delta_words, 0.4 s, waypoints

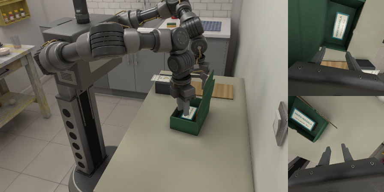R 129 544 745, 8 100 -1, 40 -4 -92, 34. L 224 571 982, 0 100 -1, -89 0 46, 64. Base. Camera 734, -3 53 85, 100 5 0

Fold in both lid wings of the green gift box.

R right 39 up 23 away 13 tipnear 1 ccw 29 tipleft 4 L right 57 up 50 away 36 ccw 1 B500500500
